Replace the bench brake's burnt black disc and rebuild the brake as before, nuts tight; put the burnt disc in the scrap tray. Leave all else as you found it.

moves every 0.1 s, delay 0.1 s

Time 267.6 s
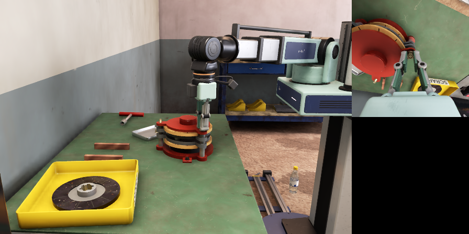C516 R520571472500600500520500402014e539516488

R500500500500570500500
R500500500500571500500
R500500500500571500500
R500500500500571500500
R500500500500571500500
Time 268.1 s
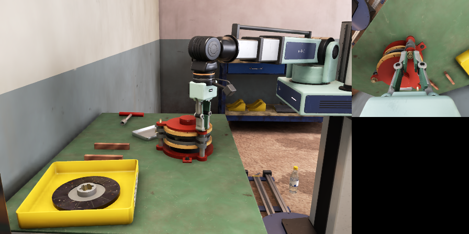C516 R520571472500600500426500432014e539516488

R500500500500571500500
R500500500500570500500
R500500500500570500500
R500500500500570500500
R500500500500571500500
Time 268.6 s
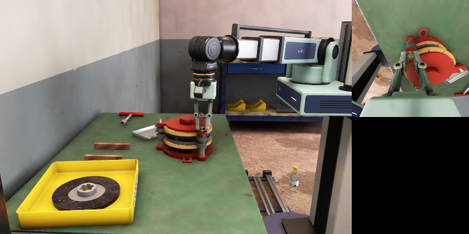C516 R520571472500600500404500529014e539516488

R500500500500571500500
R500500500500571500500
R500500500500571500500
R500500500500571500500
R500500500500570500500
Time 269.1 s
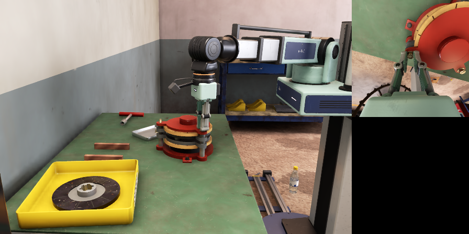C516 R520572472500600500478500597014e539516488

R500500500500570500500
R500500500500570500500
R500500500500571500500
R500500500500571500500
R500500500500571500500
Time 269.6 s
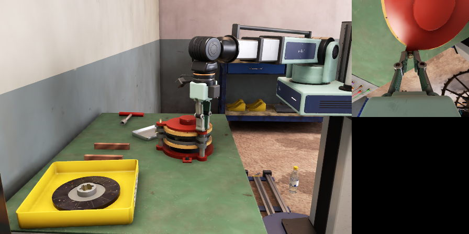C516 R520572472500600500573500569014e539516488

R500500500500571500500
R500500500500563500500
R500500500500549500500
R500500500500532500500
hold
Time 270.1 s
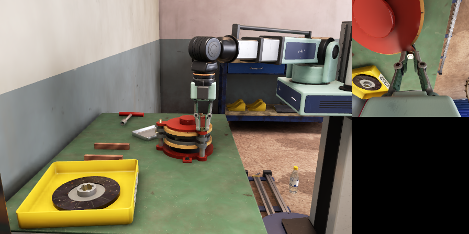C516 R520572472500600500598500480014e539516488

R500500500500506500510
hold
hold
hold
R500500500500488500500
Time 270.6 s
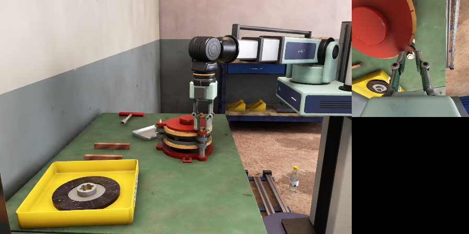C516 R520572472500600500594500466024e539516488

R500500500500466500500
R500500500500445500500
R500500500500433500500
R500500500500430500500
R500500500500430500500
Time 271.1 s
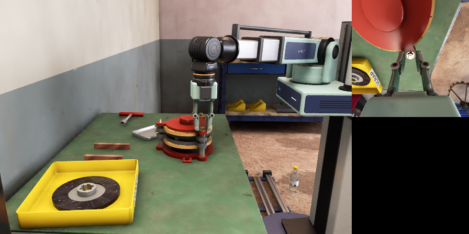C516 R520572472500600500599500517024e539516488

R500500500500430500500
R500500500500429500500
R500500500500429500500
R500500500500429500500
R500500500500430500500
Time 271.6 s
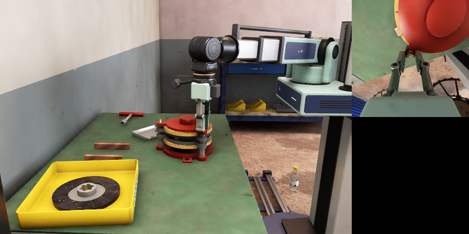C516 R520572472500600500535500594024e539516488

R500500500500430500500
R500500500500429500500
R500500500500429500500
R500500500500429500500
R500500500500430500500
